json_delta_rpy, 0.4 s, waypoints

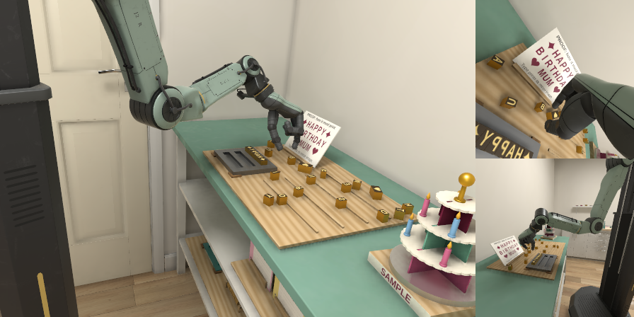R 630 -64 81, -14 -35 -93, 89 -46 4, 17, tips 20 31 148, 20 82 150, 8 53 87, -13 49 78. Base. Camera -246 -674 452, 68 63 -38, 70 -71 6

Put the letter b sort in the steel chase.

{"arm": {"position": {"x": 22.8, "y": -7.2, "z": -20.6}, "rotation": {"roll": -1.7, "pitch": 0.8, "yaw": -0.3}, "thumb": {"thumb_x": 0.2, "thumb_y": 0.2, "thumb_z": 0.0}, "index": {"index_x": -0.1, "index_y": -0.7, "index_z": -0.2}, "middle": {"middle_x": 0.0, "middle_y": 0.1, "middle_z": 2.2}, "ring": {"ring_x": 0.0, "ring_y": -0.3, "ring_z": 1.5}}}
